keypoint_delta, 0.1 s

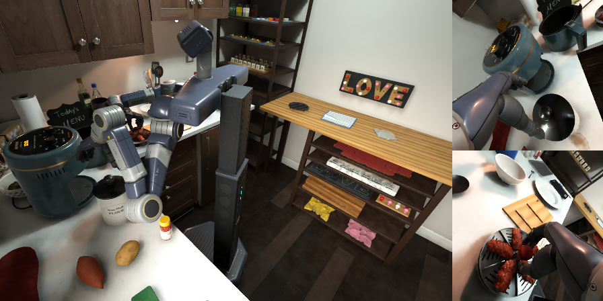R -514 717 1256, 0 100 0, 45 -1 89, 34, tips 13 22 124, 24 71 126, 6 71 125, -10 42 56, -22 42 51. L -431 536 689, 0 100 0, 93 0 -37, 96, tips 15 12 123, 21 -106 124, 4 -106 125, -13 -107 122, -28 -104 102. Base. Camera 818, 3 56 83, 100 -5 0

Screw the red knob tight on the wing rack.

R500501500512499490487500508t501500500i499500499m500500500r500499504l501497504 B500500500
